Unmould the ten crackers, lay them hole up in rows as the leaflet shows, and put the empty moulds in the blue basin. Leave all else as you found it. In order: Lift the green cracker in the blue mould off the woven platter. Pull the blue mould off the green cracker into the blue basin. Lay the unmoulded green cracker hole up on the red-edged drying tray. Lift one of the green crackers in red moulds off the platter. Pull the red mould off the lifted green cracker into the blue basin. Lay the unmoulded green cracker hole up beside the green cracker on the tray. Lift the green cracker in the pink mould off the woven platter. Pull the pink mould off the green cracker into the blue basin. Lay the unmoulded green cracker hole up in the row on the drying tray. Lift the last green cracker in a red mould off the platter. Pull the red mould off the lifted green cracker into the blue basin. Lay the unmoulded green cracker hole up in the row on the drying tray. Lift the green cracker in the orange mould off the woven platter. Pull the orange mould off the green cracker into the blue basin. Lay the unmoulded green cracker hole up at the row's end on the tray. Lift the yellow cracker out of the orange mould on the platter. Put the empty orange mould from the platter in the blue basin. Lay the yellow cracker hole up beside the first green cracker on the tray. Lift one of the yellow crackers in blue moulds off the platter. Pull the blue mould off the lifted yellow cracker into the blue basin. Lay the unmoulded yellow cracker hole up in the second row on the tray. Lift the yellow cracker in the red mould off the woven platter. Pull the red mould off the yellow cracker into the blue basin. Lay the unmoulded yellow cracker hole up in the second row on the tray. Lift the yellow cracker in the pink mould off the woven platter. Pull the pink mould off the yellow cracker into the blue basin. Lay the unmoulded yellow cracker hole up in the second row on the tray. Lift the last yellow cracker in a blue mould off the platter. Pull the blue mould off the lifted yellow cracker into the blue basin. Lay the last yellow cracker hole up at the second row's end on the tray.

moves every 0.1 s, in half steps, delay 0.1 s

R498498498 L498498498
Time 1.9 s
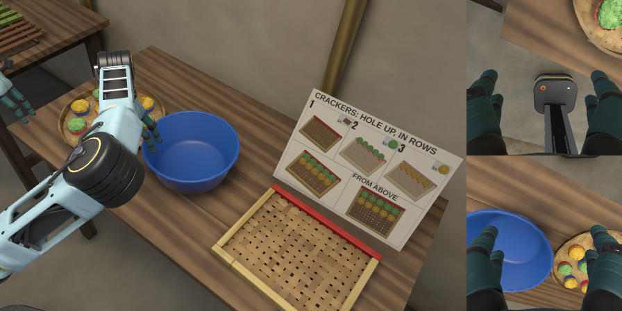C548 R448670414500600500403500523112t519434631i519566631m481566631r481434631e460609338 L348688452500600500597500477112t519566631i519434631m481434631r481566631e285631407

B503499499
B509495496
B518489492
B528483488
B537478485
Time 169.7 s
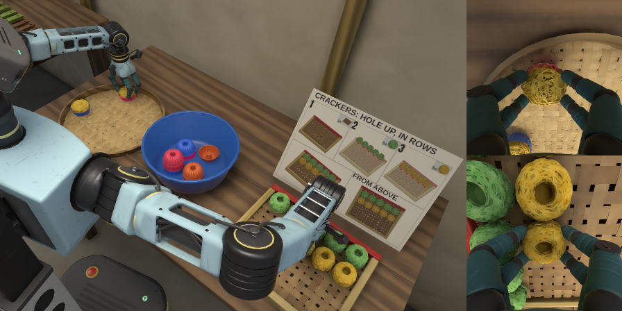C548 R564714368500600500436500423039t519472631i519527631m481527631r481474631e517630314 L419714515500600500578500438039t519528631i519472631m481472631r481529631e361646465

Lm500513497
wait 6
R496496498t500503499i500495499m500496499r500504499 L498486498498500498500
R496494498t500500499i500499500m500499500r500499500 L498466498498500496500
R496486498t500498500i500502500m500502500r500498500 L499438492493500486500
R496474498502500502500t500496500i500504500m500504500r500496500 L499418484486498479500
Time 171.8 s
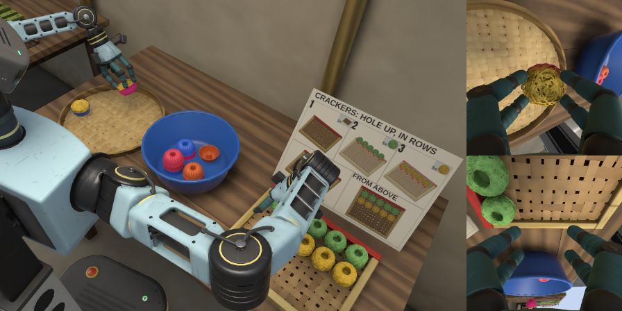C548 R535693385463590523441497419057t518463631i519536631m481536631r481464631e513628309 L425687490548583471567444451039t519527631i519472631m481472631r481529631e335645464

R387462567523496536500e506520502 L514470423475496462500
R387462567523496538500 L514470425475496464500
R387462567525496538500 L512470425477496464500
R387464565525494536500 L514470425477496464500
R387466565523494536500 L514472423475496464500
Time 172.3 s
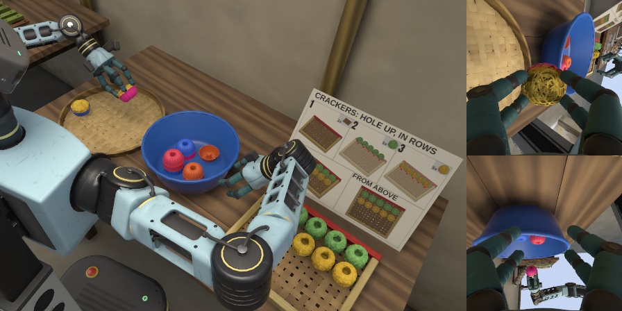C548 R513685398443575534445496417057t518463631i519536631m481536631r481464631e514631310 L429681476567564462552423463039t519527631i519472631m481472631r481529631e326649461

R387464565523496536500 L514472423475496464500e460520477
R387464567523496536500 L514472425475496462500
R387464567525496536500 L514472425477496462500
R387466567525496536500 L514474425477498464500
R387466565523496536500 L514472425477498464500
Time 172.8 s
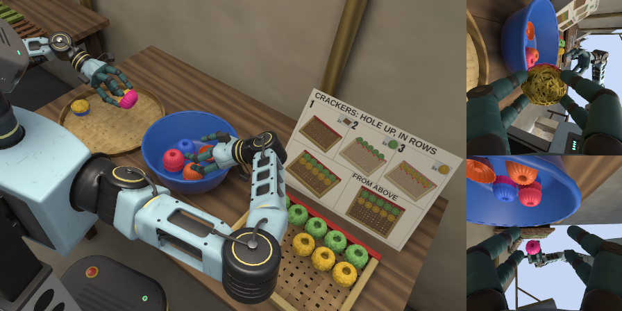C548 R490678412426552542449497414057t518463631i519536631m481536631r481464631e518635314 L432674460581537455531407478039t519527631i519472631m481472631r481529631e317654456

R387464565523496536500 L516472423477498464500
R387464565523496536500 L518474424475496464500
R387466565523496536500 L527476430475496464500
R391466565523496536500 L535482439477496464500
R404470555520496531500 L541488455482496469500
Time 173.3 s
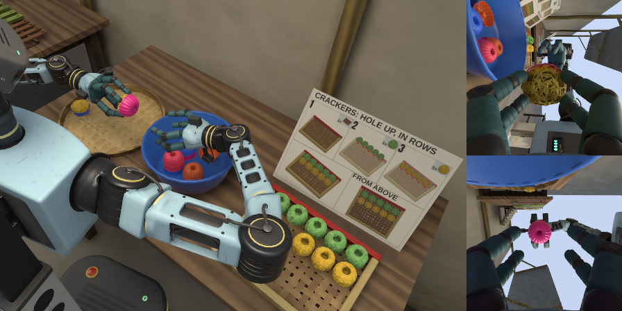C548 R464669428413522545454499411057t518463631i519536631m481536631r481464631e526644329 L438668444588504454503400497039t519527631i519472631m481472631r481529631e315664451

R425476542516498525500 L538494467484498477500
R452486524 L525496480491498485500
hold
R490496501
R496498498
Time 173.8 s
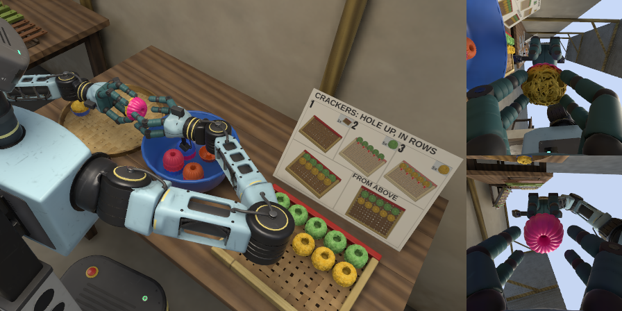C548 R455665434411509545455500411057t518463631i519536631m481536631r481464631e528649337 L443667440589491455492400504039t519527631i519472631m481472631r481529631e319672451

hold
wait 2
R477502510t500505500i500495500m500495500r500505500
R459504517
R461504517t500505500i500495500m500495500r500505500
R477502510t500505500i500495500m500495500r500505500
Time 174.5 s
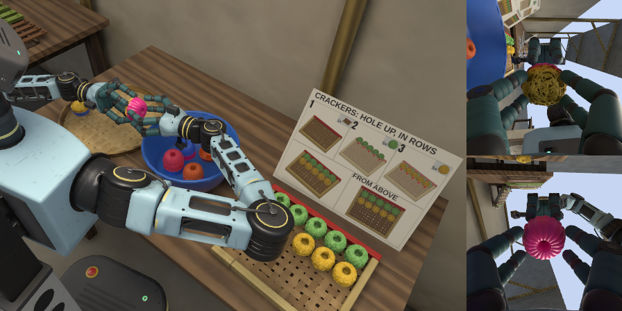C548 R451666436411509545455500411049t518467631i519533631m481533631r481467631e528651339 L443667439589491455492400504039t519527631i519472631m481472631r481529631e319672450

Rt501500500i500495500m500495500r500505500
Rt500501500i500499500m500499500r500501500
Rt500504499i500494499m500494499r500505499
Rt500508499i500489498m500489498r500511498
Rt500510498i500486497m500486497r500514497
hold
Rm500488497
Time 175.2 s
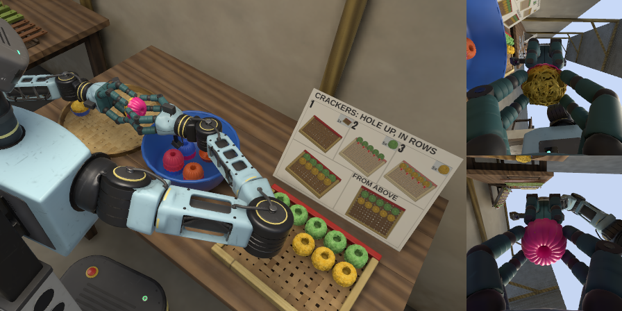C548 R449666436411509545454500411043t519470630i519529631m481529631r481471631e528652342 L443667440589491455492400504039t519527631i519472631m481472631r481529631e319672450

hold
R500498498t500507499
R504498496
R515498491
R531498482500500498500
R543502479495500490500
R548508478490500481500
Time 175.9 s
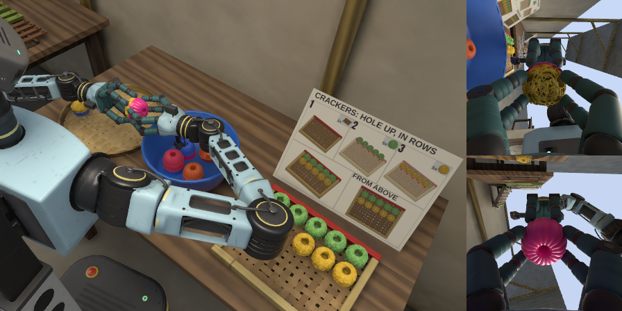C548 R451666435411509545454500411043t519470630i519529631m481529631r481471631e528651340 L443667439589491455492400504039t519527631i519472631m481472631r481529631e319672450

R545516483486500469500
R539524485481500461500
R535526489479500457500
R533528491477500456500
R531528492476500454500
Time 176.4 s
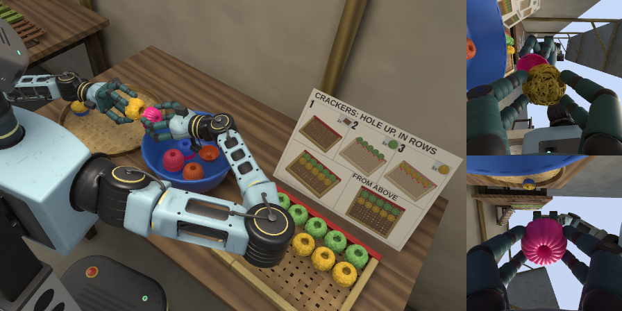C548 R461670432416532543455500411043t519470630i519529631m481529631r481471631e527646334 L443667439589491455492400504039t519527631i519472631m481472631r481529631e319672450

R531530492476500454500
R531530492476500454500
R532528494476500454500
R532528494478500454500e507496538
R532528494478500454500e507494542
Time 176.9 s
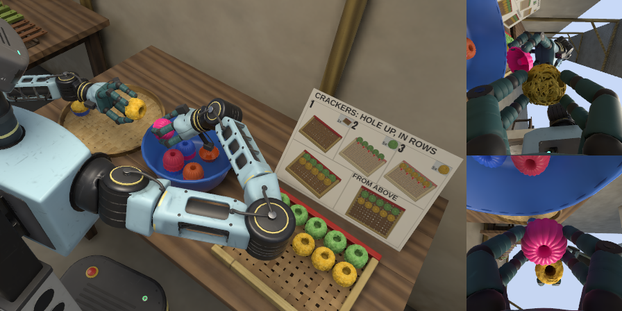C548 R468677430431564535455500411043t519470630i519529631m481529631r481471631e528646338 L443667439589491455492400504039t519527631i519472631m481472631r481529631e319672450

R532530494478500454500
R529530492476500454500
R529530492476500454500
R527530492476500454500
R527534492476500454500
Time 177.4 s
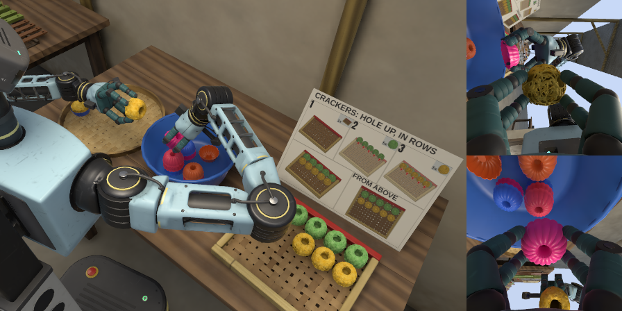C548 R476684428457587522455500411043t519470630i519529631m481529631r481471631e529645346 L443667439589491455492400504039t519527631i519472631m481472631r481529631e319672450

R530538494478500454500
R529554492478500454500
R529578492479500456500
R523592492481500463500
R517592493486500473500t499508499i501487497m501488497r501512497
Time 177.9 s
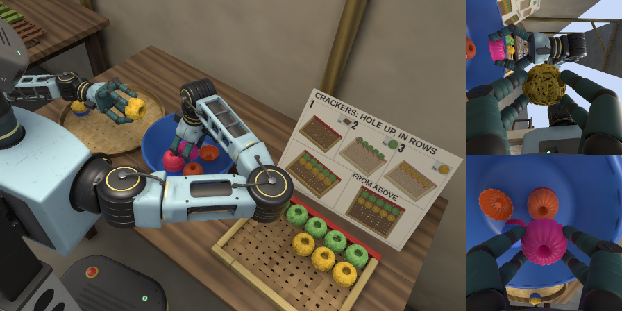C548 R483695427488599507454500411043t519470630i519529631m481529631r481471631e529646358 L443667439589491455492400504039t519527631i519472631m481472631r481529631e319672450

R510574495i501487497m501488497r501512497
R504548496497500492500i501487497m501488497r501512497
R500526496i501488497m501488497r501513497
Ri501488497m501488497r501513497
Ri501488497m501488497r501512497
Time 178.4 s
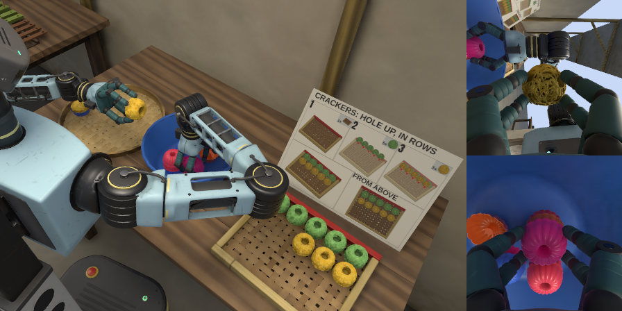C548 R486709426500600500454500411044t519470631i519529631m481529631r481470631e528651362 L443667439589491455492400504039t519527631i519472631m481472631r481529631e319672450

Ri501487497m501488497r501512497
Ri501487498m501488498r501512498
Ri501487498m501488498r501512498
Rt500506499i501490498m501491498r501509498
R500498500t500502499i500497499m500497499r500503499
R500494500t500499500i500501500m500501500r500499500
R498486500t500497500i500503500m500503500r500497500
R498476498500498502500t500496500i500504500m500504500r500496500
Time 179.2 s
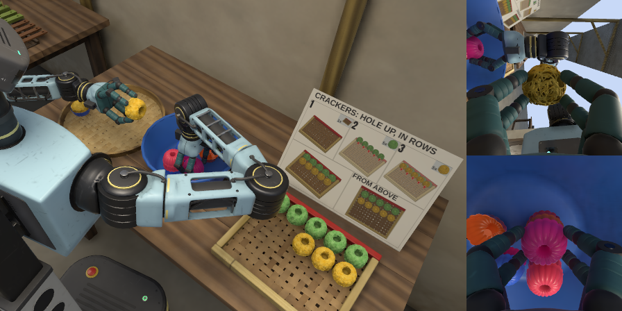C548 R486709426500600500454500411046t519469631i519531631m481531631r481469631e528651362 L443667439589491455492400504039t519527631i519472631m481472631r481529631e319672450

R494458498505498512500
R494444498512500521500i500503500m500503500r500497500
R490438499517500533500
R488438499519500539500
R486440501521500543500
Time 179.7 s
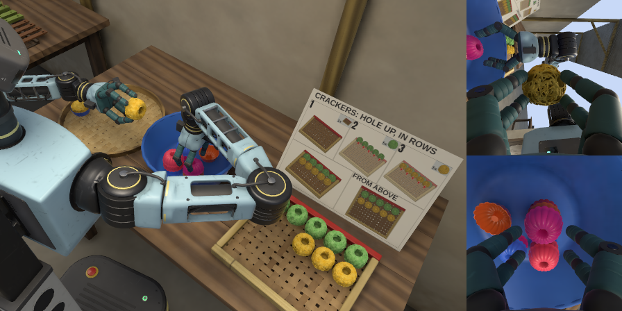C548 R484699426487599507455500411054t519465630i519535631m481535631r481465631e529648357 L443667439589491455492400504039t519527631i519472631m481472631r481529631e319672450

R482442501521500544500t500499501
R476448502521500544500
R470452504523500544500
R464454507523500544500
R462456507524500546500
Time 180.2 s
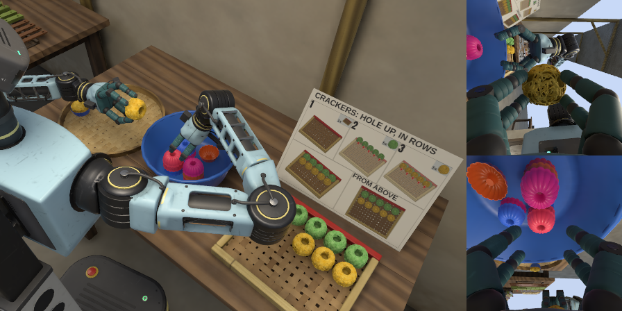C548 R478687428455586523455500411055t519464631i519535631m481535631r481465631e529646343 L443667439589491455492400504039t519527631i519472631m481472631r481529631e319672450

R460458507522500546500
R458458507521500544500
R458458507523500544500
R458458505523500544500
R458460505524500546500
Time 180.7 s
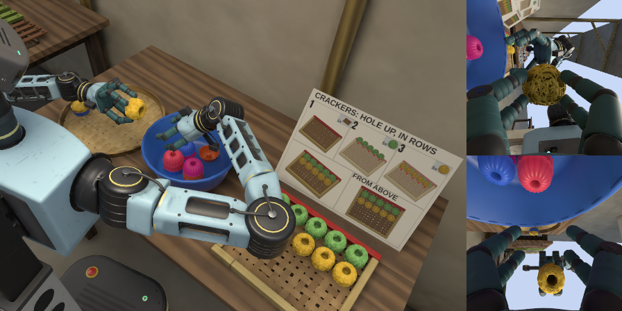C548 R470679429433565534455500411055t519464631i519535631m481535631r481465631e528646337 L443667439589491455492400504039t519527631i519472631m481472631r481529631e319672450

R458460505522500546500
R458460507521500544500
R458460507521500544500
R457462509523500544500
R457468509523500544500
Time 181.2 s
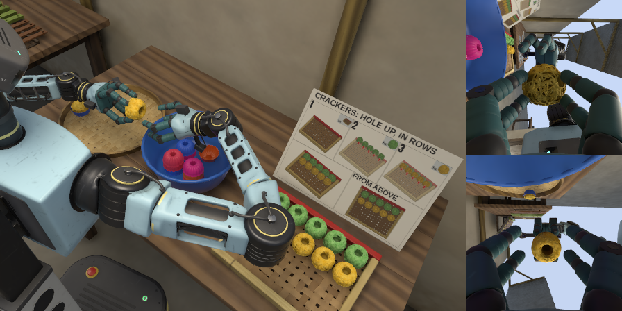C548 R461669431416534542455500411055t519464631i519535631m481535631r481465631e527646334 L443667439589491455492400504039t519527631i519472631m481472631r481529631e319672450

R461478511519502539500 Li501512498m501514497r501487497
R469490510514502529500 Li501512498m501514497r501487497
R481496508509502517500 Li501512497m501513496r501487496
Li501513497m501513496r501487497
hold
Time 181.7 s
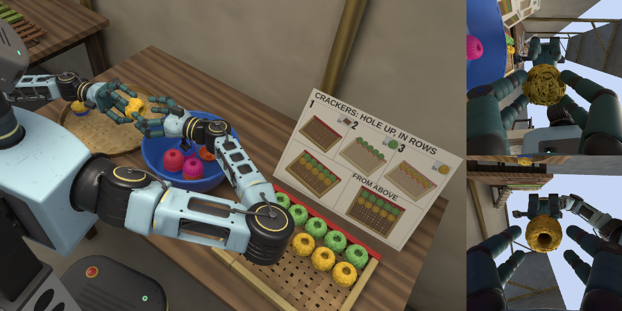C548 R455666434411510545454500411055t519464631i519535631m481535631r481465631e528649337 L443667439589491455492400504039t519527631i519472631m481472631r481529631e319672450

hold
hold
R475500508t500505500i500495500m500495501r500505501e504504522
R457502517e505510538 Lt499493498i501512497m501513497r501487497
R457502515500498500500t500505500i500495500m500495500r500505500
Rt500506500i500495500m500495500r500505500
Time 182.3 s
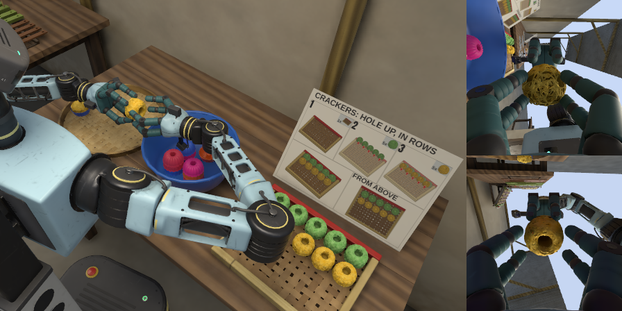C548 R452666435411509546454500411049t519468631i519532631m481532631r481468631e528650339 L443667439589491455492400504039t519527630i519472631m481472631r481529631e319672450

R492500501t500505500i500495500m500494500r500505500
R498500498t500501500i500495500r500505500
Ri500495500m500494500r500502500
Rt500504499i500496499m500496499r500504499
Rt500508498i500492498m500492498r500509498
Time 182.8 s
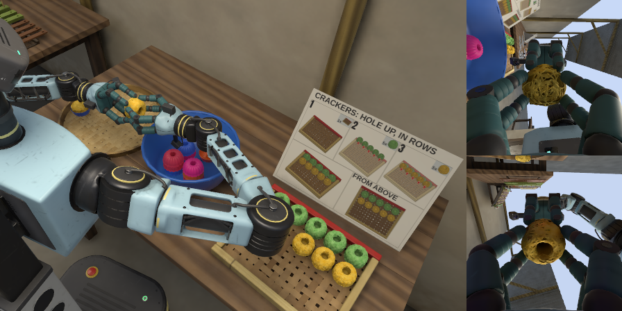C548 R449666436411509545455500411041t519470632i519527631m481526632r481472632e528651342 L443667439589491455492400504039t518527630i519472631m481472631r481529631e319672450

Rt500509498i500491497m500492497r500511497
Ri500491498m500491498
hold
Rm500491498
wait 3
R498500496 L498500500t500496500i500506499m500507499r500493499
R500500496 L496500500t501500500i500499500m500501500r500499500
R509500491498500498500 L486500505500500502500t500502500i500498500m500498500r500502500
R525502484498500496500i500490497m500490497r500511497 L473500512502502506500t500504500i500496500m500496500r500504500
R552508470491502487500i500491498m500491498r500509498 L454502522509502515500t500511500i500490500m500490500r500511500
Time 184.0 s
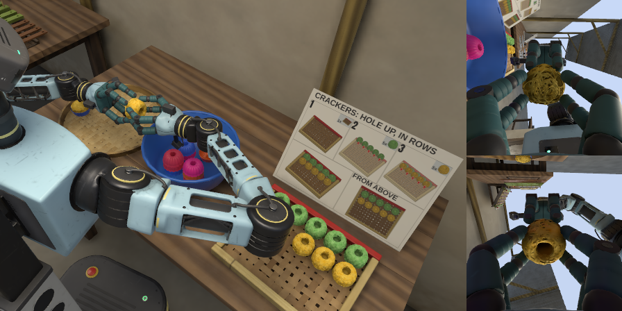C548 R450666436411509545455500411038t519473631i519527631m481525631r481474631e528651342 L442667440589492455493400504042t519528630i519470631m481470631r481530631e318672450

R575516456486504477500t499506499 L440506533518504527500t500510500i500490500m500490500r500510500
R594522445480504469500t499507499i500490498r500510498 L435512541523504534500t500507500r500507500
R602526440477506466500t499508498i500489497m500489497r500511497 L435518547525504540500t500503500
R606528438477504464500t500509498i500487497m500487496r500512497 L438526551525504542500
R608528438475504462500r500513497 L440528553527504542500
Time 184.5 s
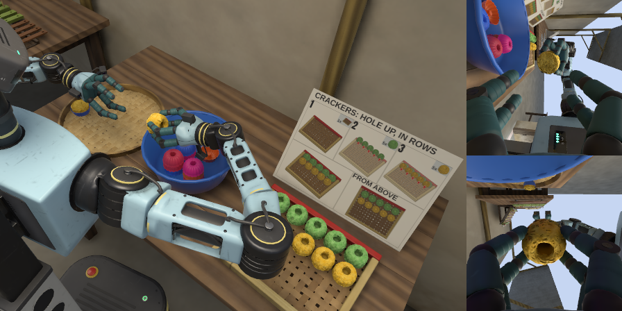C548 R467671426416530546452498412038t519473631i519527631m481526631r481474631e525644328 L430670448587516453513401490062t519539631i519461631m481460631r481540631e310660449

R608528438475504462500 L440530553527506542500
R608528438475506462500 L440528555527504542500
R608530438475506462500i500486496e477482462 L442528553527504542500
R606530438475504462500e479484467 L442528553527504542500
R606530438475504462500e484488475 L442530553527506542500e505474510
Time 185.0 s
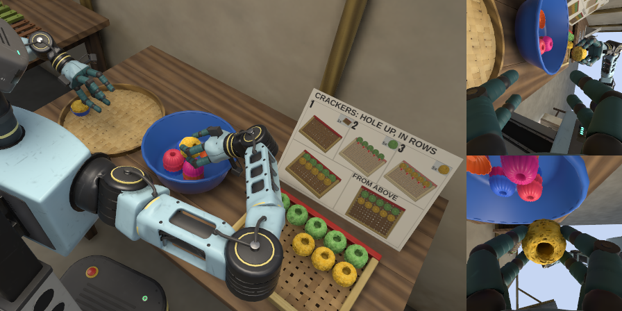C548 R490677413430558541447496415037t519473631i519527631m481525631r481474631e519637316 L418677459576550457541413471063t519539631i519460631m481460631r481540631e307652449

R606530438475504462500e487490483 L442530553527506544500
R606530438475506462500 L442530551527504544500
R606530438473506460500 L442530551527504544500
R608530438473506460500 L444530550527504542500
R606530438473504460500 L444530550525506542500
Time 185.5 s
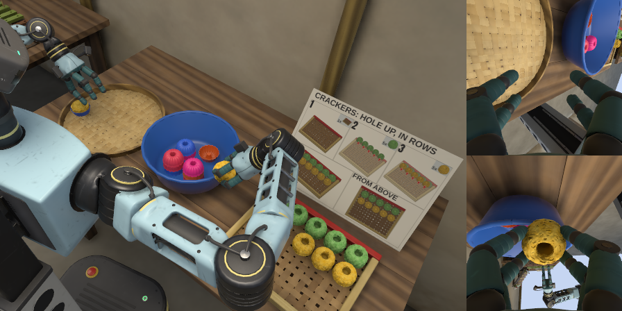C548 R512684400450581531443496418037t519473631i519526631m481525631r481474631e516635311 L405684471555577468563437455063t519539631i519460631m481460631r481540631e308648450

R606530438475504462500 L444532550527506542500
R606530438475504462500 L444532550527506542500
R606530438475506462500 L444532548527506542500
R606532440475506460500 L444534548527506542500
R600536442475506460500 L444550550527504544500
